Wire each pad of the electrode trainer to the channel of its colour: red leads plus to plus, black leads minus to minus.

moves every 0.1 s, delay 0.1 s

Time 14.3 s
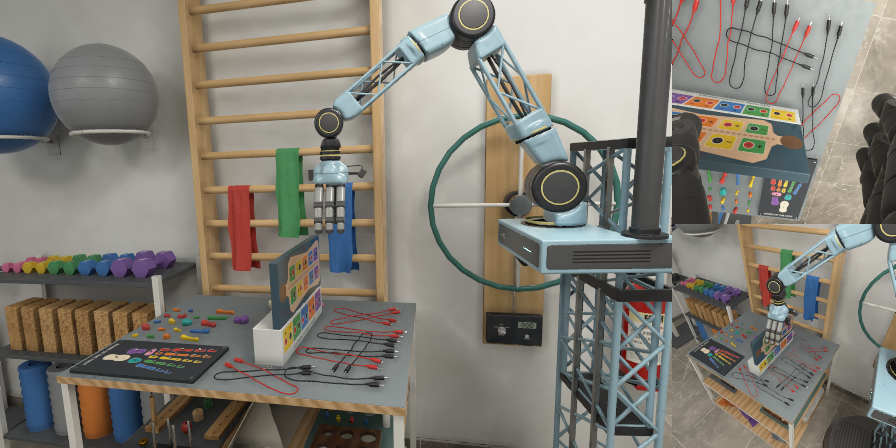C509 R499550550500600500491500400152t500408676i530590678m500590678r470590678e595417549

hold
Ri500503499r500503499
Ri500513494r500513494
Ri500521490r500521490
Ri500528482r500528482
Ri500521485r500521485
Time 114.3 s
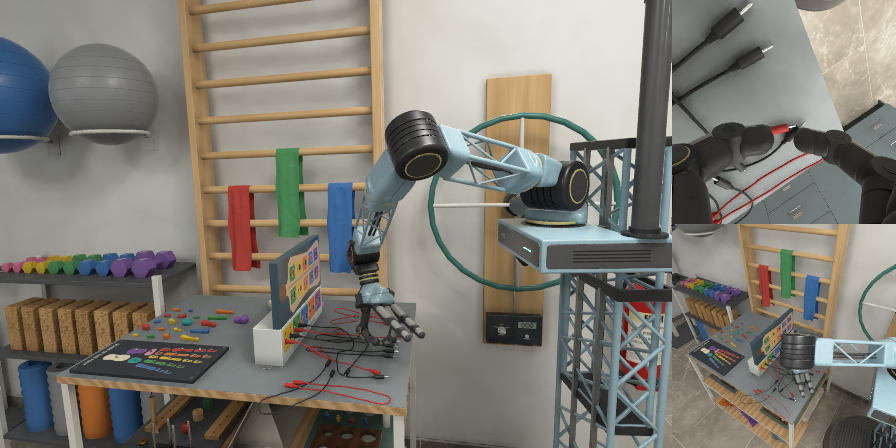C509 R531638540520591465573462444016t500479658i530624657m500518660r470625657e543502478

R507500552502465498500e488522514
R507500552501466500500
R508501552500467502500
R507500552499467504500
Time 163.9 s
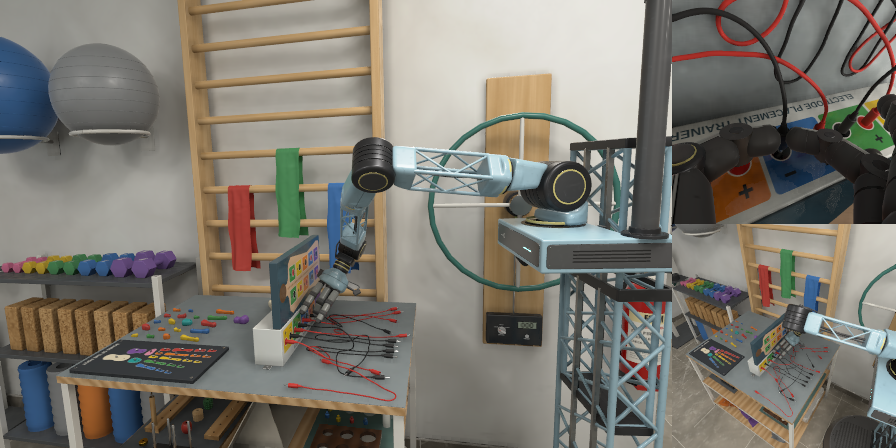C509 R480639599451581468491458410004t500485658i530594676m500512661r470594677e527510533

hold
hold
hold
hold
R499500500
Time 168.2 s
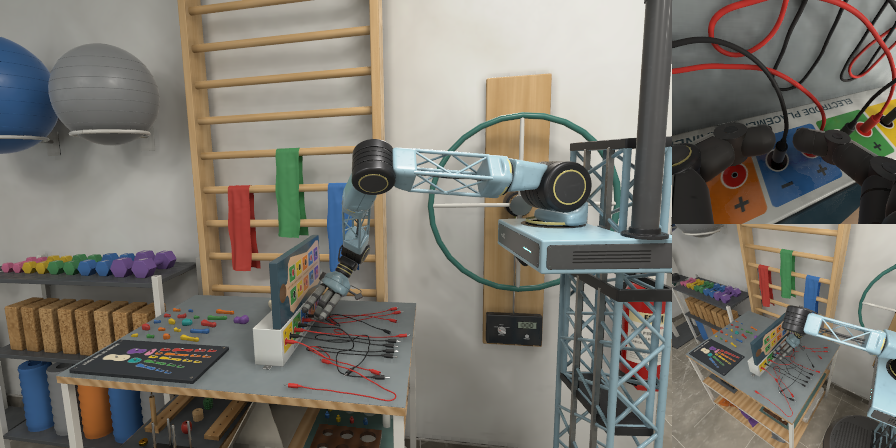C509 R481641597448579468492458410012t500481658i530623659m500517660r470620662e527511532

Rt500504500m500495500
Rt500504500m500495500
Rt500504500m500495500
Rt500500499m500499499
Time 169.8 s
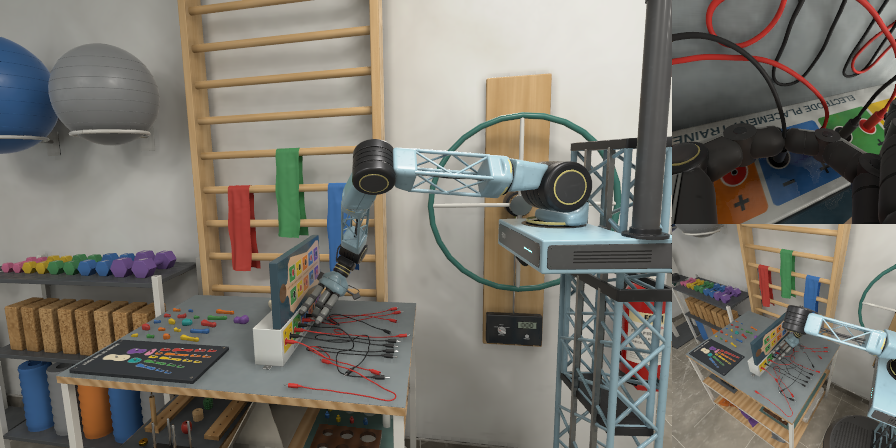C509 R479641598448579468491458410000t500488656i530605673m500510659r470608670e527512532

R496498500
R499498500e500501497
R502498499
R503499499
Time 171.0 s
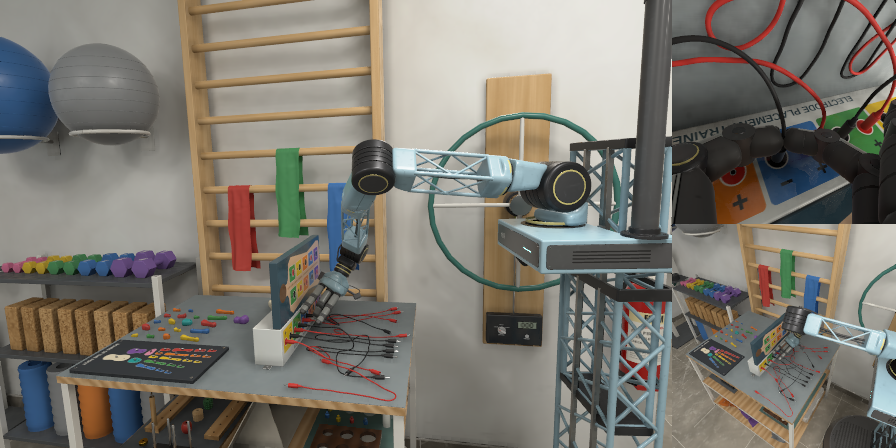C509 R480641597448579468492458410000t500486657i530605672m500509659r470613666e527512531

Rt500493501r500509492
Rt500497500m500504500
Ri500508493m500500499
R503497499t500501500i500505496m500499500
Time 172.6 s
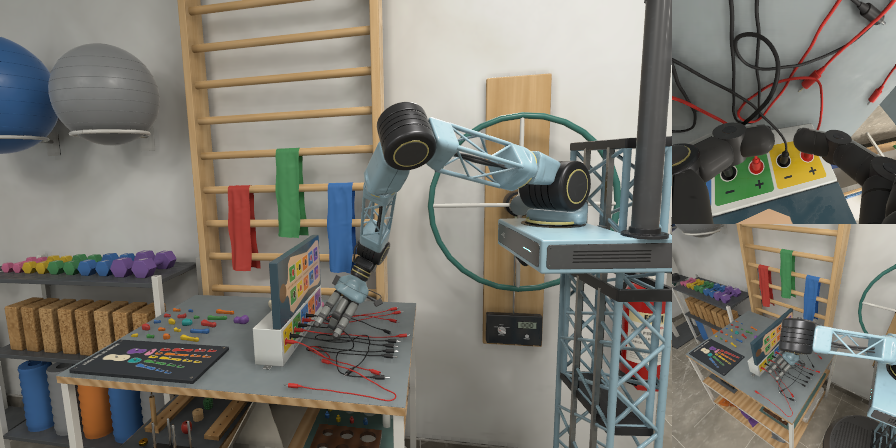C509 R494634549452586484484474405016t500480658i530623658m500519660r470624657e547492478

R482499436506502497500e537485453
R478501438506502497500e533487462
R471502441506502497500e526488473
R468506450506503497500
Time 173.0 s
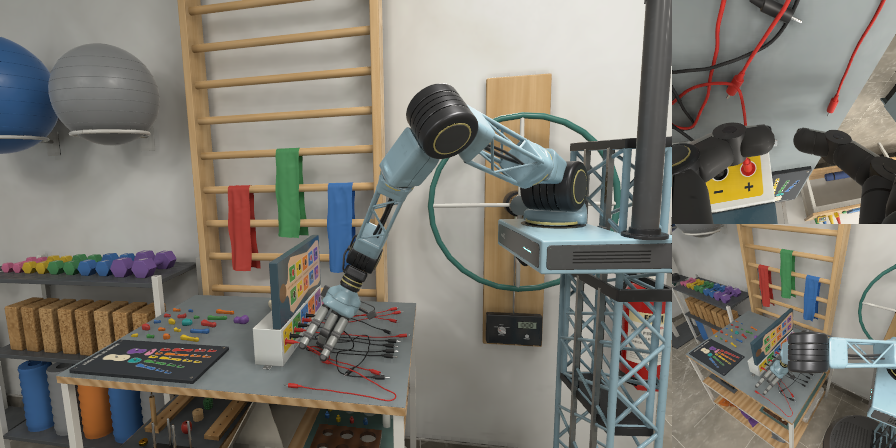C509 R486634524455589493480483404016t500480658i530623658m500519660r470624657e560487462

R466512460505502498500
R471514473503501499500
R480512483502501499500
R490507492
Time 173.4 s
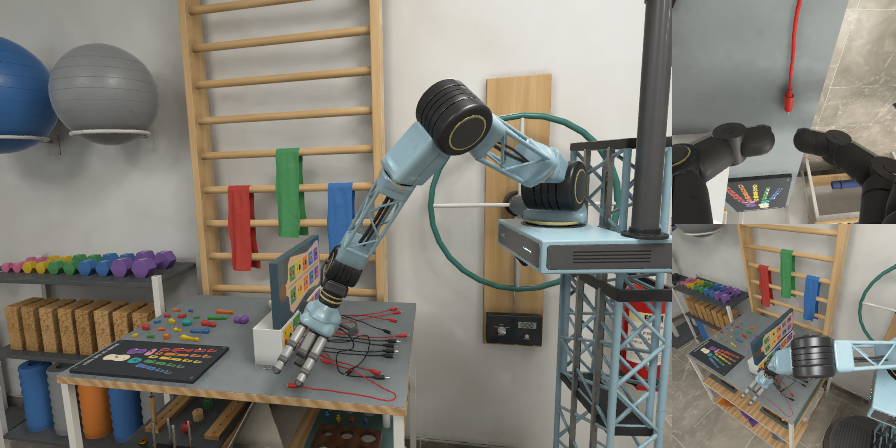C509 R473639510458591500477490403016t500480658i530623658m500519660r470625657e559488462

R497503496
hold
hold
hold
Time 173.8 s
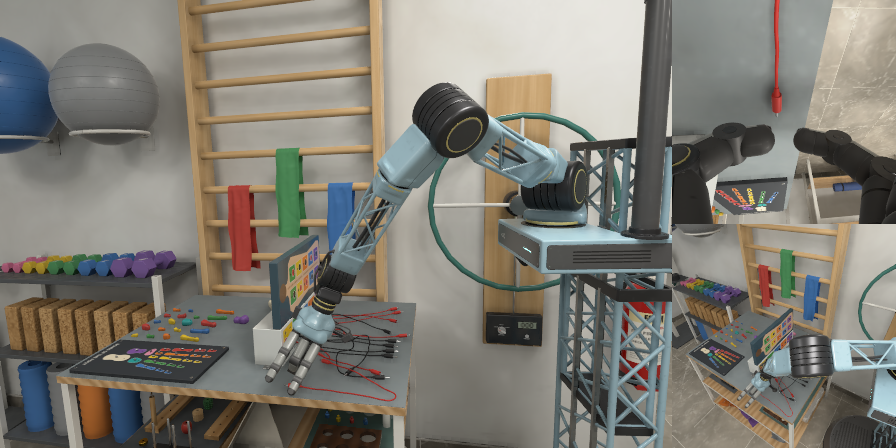C509 R472640508458591501476490403016t500480658i530623658m500519660r470625657e559488462

R500504501500499503500
R500509501501499505500
R501517501501499507500
R499521502501499507500
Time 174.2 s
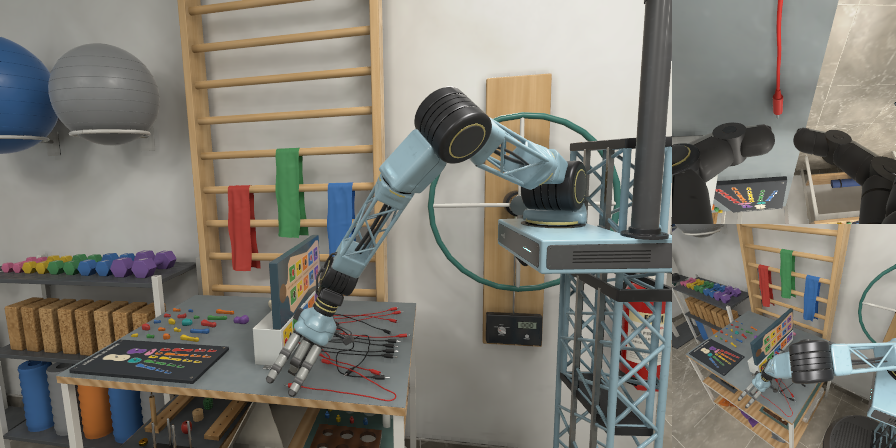C509 R472642508455589501478490403016t500480658i530623658m500519660r470625657e560492459

R499524502
R498521501
R499517500500500501500e501522493
R500512500
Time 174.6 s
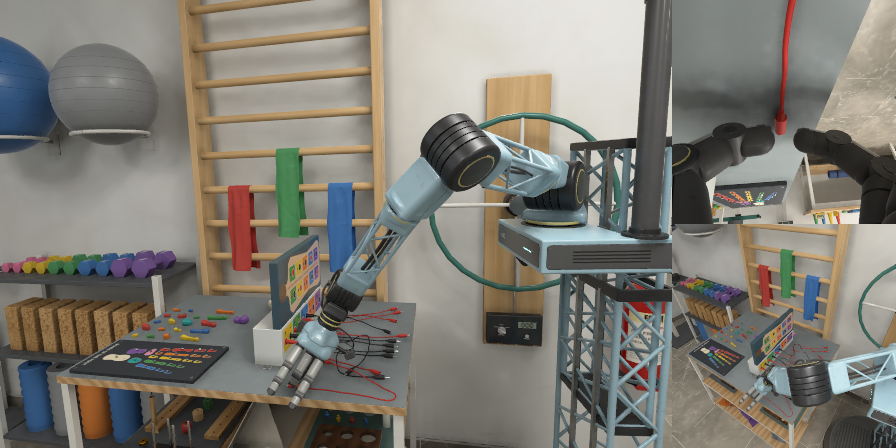C509 R471651509450587501479489403016t500480658i530623658m500519660r470625657e561508452

R500507500
hold
hold
R501500500
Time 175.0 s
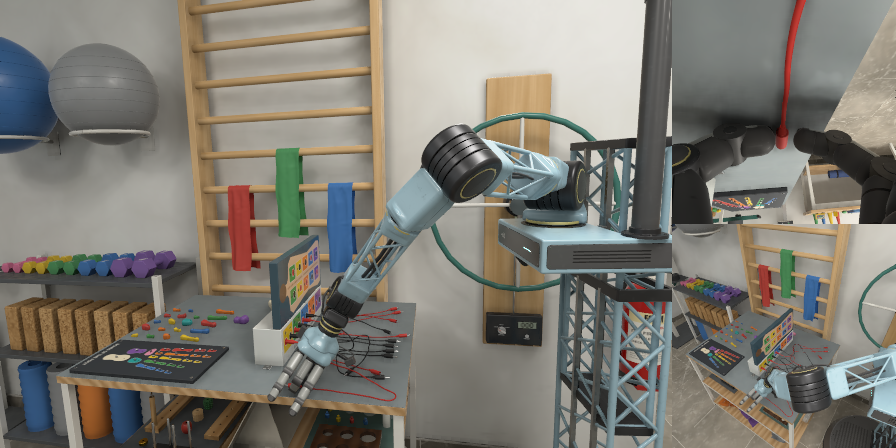C509 R471654509450586502479489403015t500480657i530623658m500519660r470625657e562510451

R503499500t500499501
hold
Rt500499501
hold
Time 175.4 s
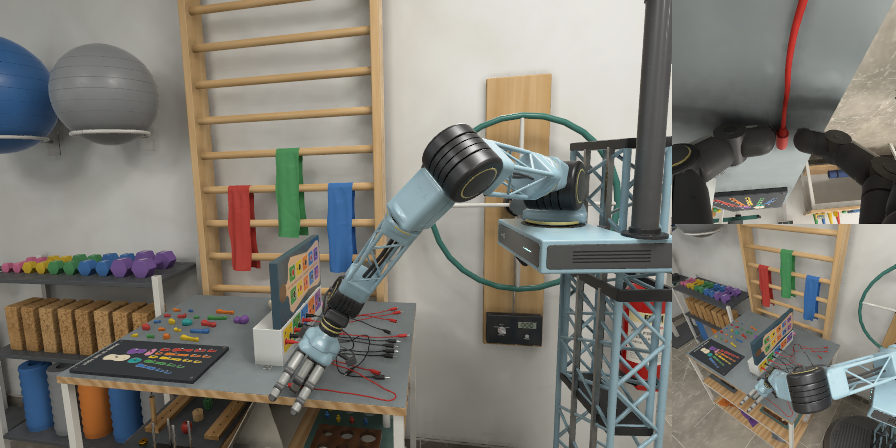C509 R472653509449586501479489403016t500480658i530623658m500519660r470625657e562510451

Rt500503500m500497500
Rt500505500m500495500
hold
Rt500504500m500495500
Rt500504500m500495500
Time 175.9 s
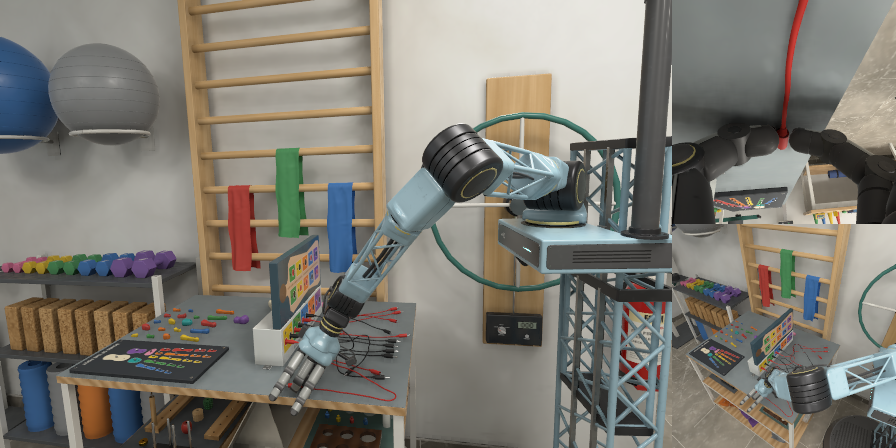C509 R472653509449586501479489403006t500484658i530623658m500514660r470625657e562510451

Rm500495500
Rt500499500m500499500
Rt500501498i500499500m500496497r500497503
Ri500495504m500495497r500493506
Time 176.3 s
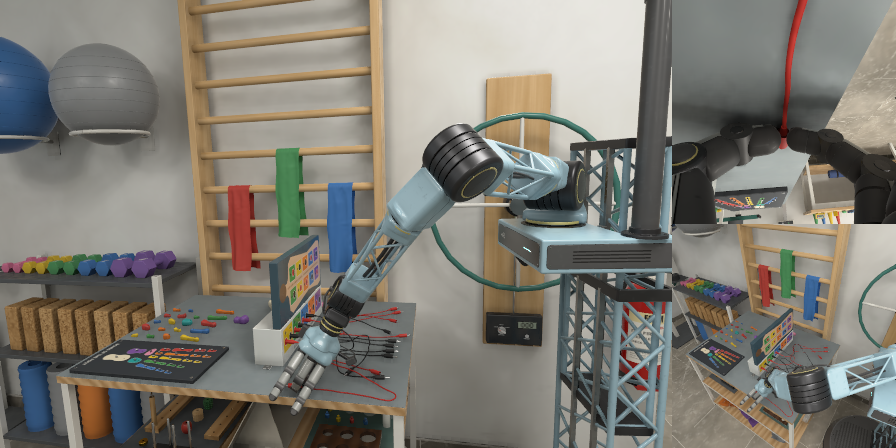C509 R472653509449586501479489403004t500484658i530623659m500512660r470624657e562510451

R500500501t500503498i500493506m500495497
R500498501i500494504r500492506
R500494501i500496503r500492506
R500490500r500492506
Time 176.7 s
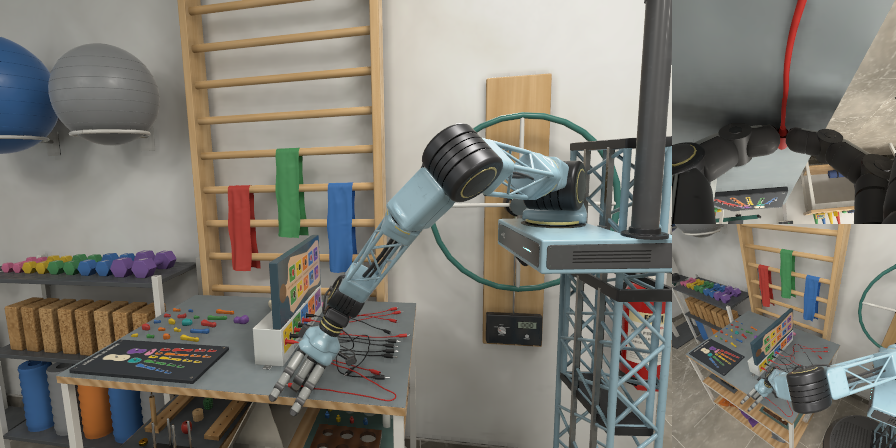C509 R472653509450586501479489403004t500484658i530613666m500512660r470615664e562509451

R500488500i500494504r500492505
R500490500i500496503r500492505
Rr500492505
R500498500i500498501r500492504
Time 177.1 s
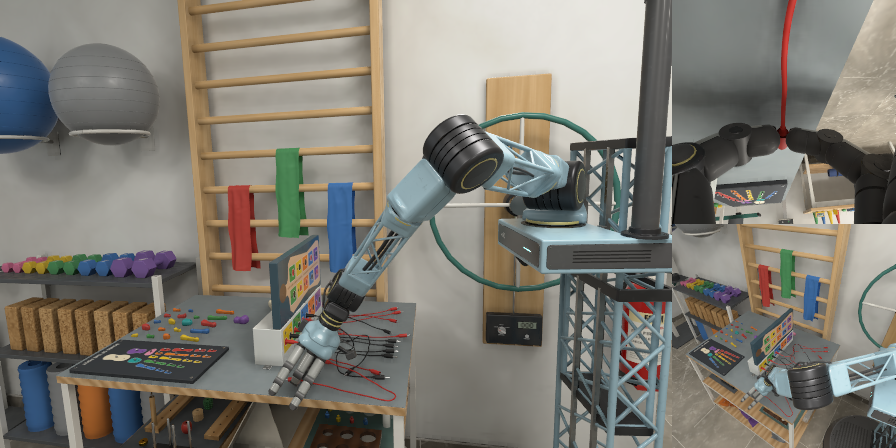C509 R472649509449586501479489403004t500484658i530610669m500512660r470606670e562505452

Ri500501499r500494503
hold
R500499500t500505497i500500499m500493496r500501500
R500492499500500501500t500510494m500485491r500504498
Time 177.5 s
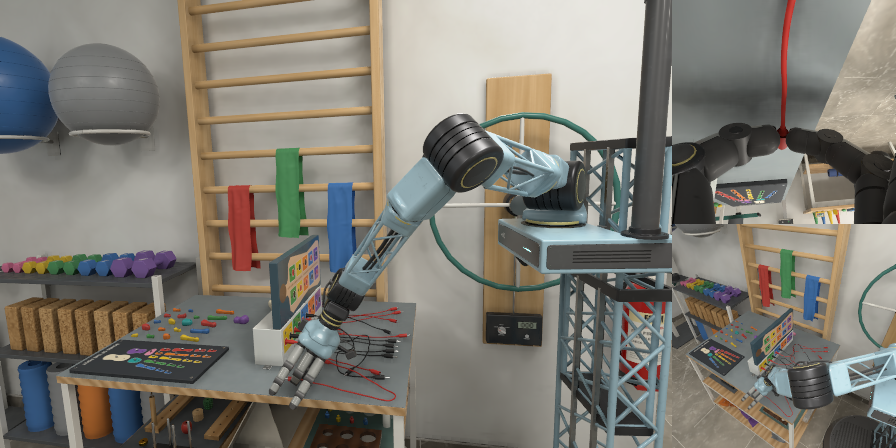C509 R472649509449586501479489403004t500484658i530609669m500512660r470601673e562505452

R501482498t500516490i500497502m500476484r500502499
R505466496501500502500t500518489i500493504m500474482r500498501e516476492
R510454496501501503500i500492505r500494503e523465490
R519447493t500518488m500474482r500494503e529455491
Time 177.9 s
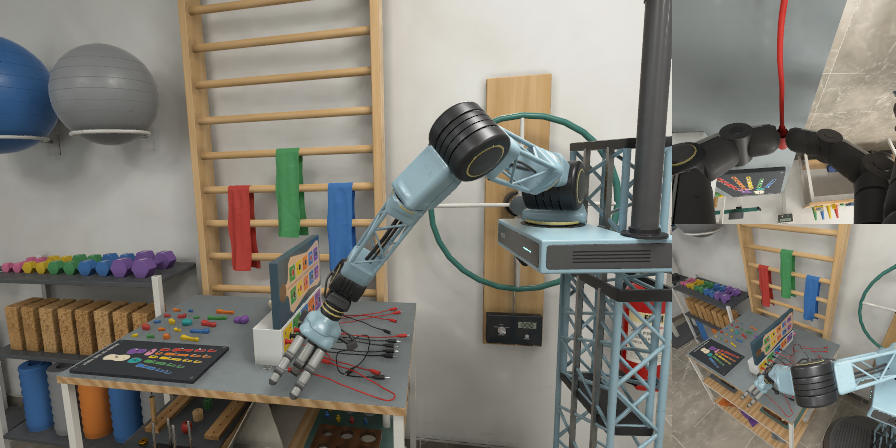C509 R473637508447585502479490403004t500485659i530603673m500512660r470601673e568496449

R526446494i500495503r500495503
R530447494m500473482r500497502
R531447494
R530446495e537442508
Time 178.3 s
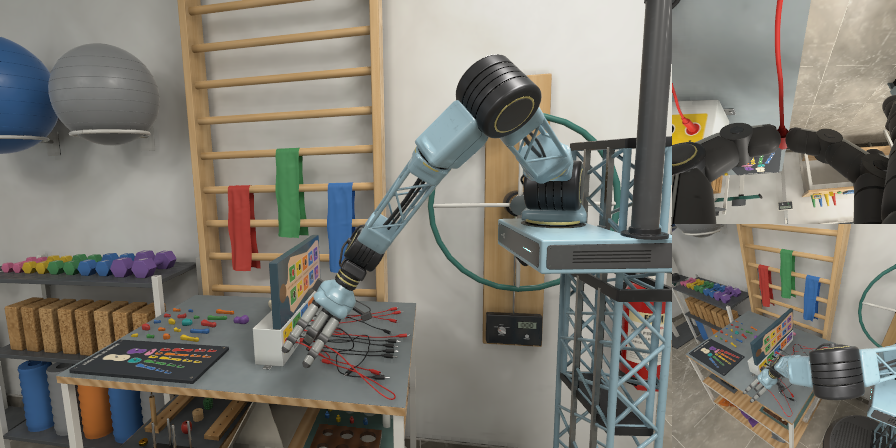C509 R483618505446584502479489403004t500485659i530599675m500512660r470596676e577480448

R529445497e540443511
R525443500e544453505
R523442502e549467496
R521443503e551480487
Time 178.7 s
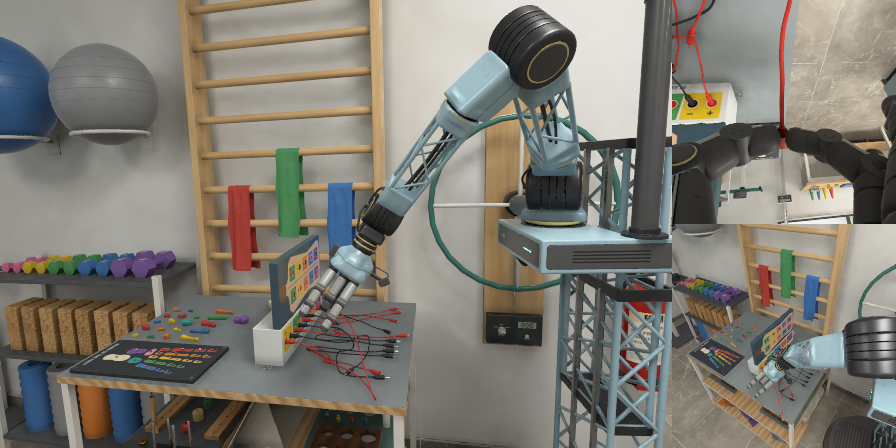C509 R495593505446584502479489403004t500484659i530598675m500511660r470596676e599456450

R520444503e548474498
R518444505501501500500e543460516
R516443507e541450532
R510443512e536453536
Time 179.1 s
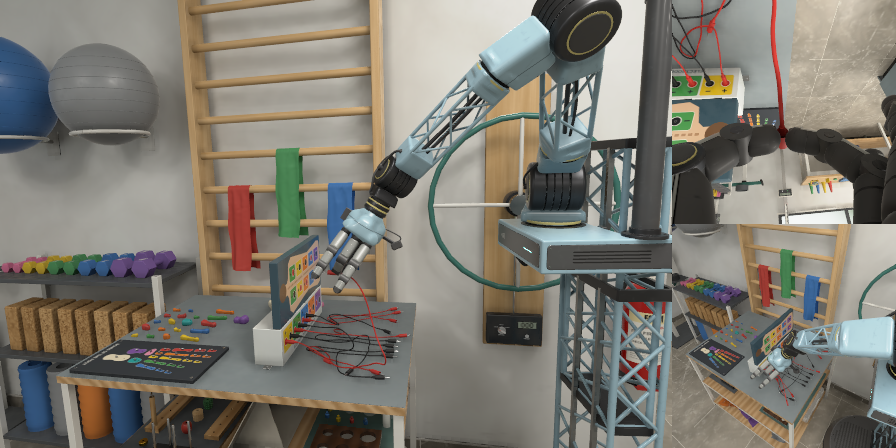C509 R503570506446584503478489403004t500484659i530598675m500511660r470596676e617441454

R503443516e530463532
R496443521e522475523
R491444525e516485515
R490444527e511491509
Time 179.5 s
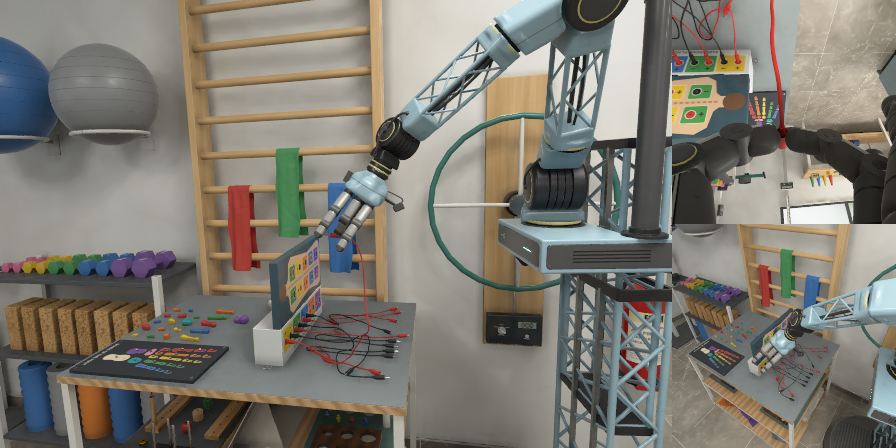C509 R503547514446584503479489403004t500484659i530598675m500511660r470596676e627429465

R489444527
R488444528
R488445528
R487445529
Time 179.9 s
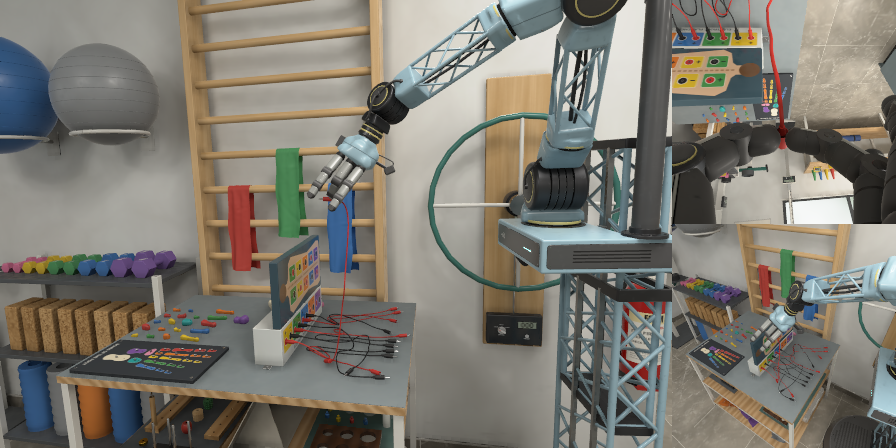C509 R498525525446584503478490403004t500484659i530598675m500511660r470596676e629427468

R488446529e495494512
R488447529e493493515
R489448530e491492516
R496456533e494491516
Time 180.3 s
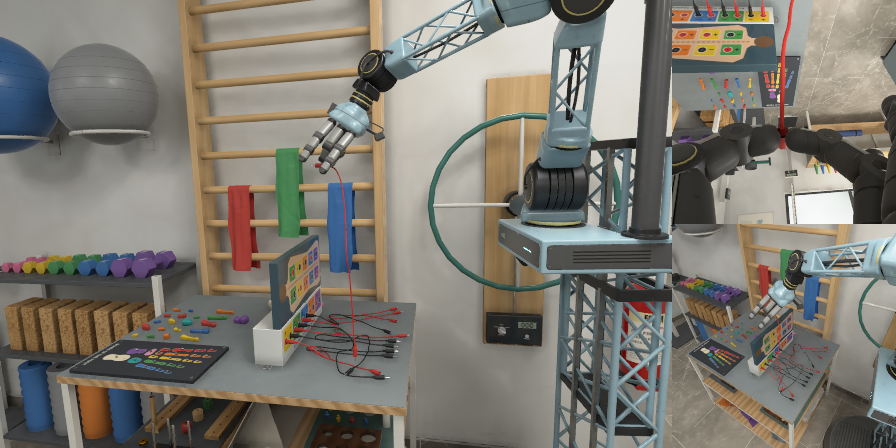C509 R494506535446584503478490403004t500484659i530598675m500511660r470596676e627425471

R507467537e500489519
R522482541t500519486m500474482r500499500e508488520
R533492545e514486520
R538499547e515487520
